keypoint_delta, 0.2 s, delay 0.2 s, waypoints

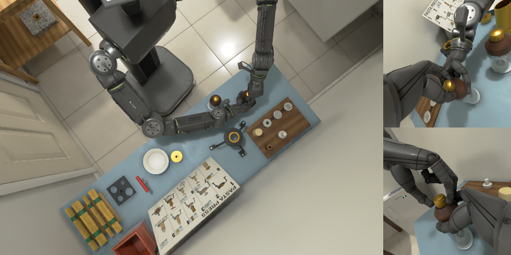R 270 1135 257, 31 42 85, 94 0 -35, 41, tips 13 13 104, 20 66 105, 5 67 105, -8 37 47, -19 35 42. L 268 1093 253, 1 100 2, 1 -2 100, 27, tips 11 -20 104, 19 -59 105, 5 -61 105, -9 -34 48, -18 -35 43. Base. Camera 1255, 0 100 9, 100 0 0

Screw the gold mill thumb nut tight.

R499500500515500494487500504t498516498i500492499m500493499r500500500l500500500 L501498501464502475530500514t500500500i500502500m500500500r500500501l501501501 B500500500
